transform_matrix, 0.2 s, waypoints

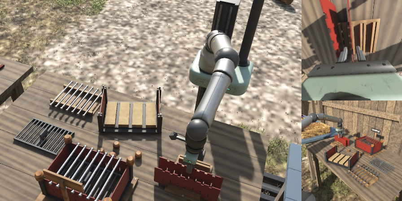R 735 84 118, 0 0 -100, -100 0 0, 28. Base. Camera 1513 185 1189, -69 -25 -68, -37 93 3
matrix: 0.001 -1.000 -0.001 0.735 -1.000 -0.001 0.005 0.084 -0.005 0.001 -1.000 0.118; gripper: 0.028
base: 0.000 0.000 0.000

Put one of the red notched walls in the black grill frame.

matrix: 0.001 -1.000 0.000 0.735 -1.000 -0.001 0.005 0.085 -0.005 0.000 -1.000 0.097
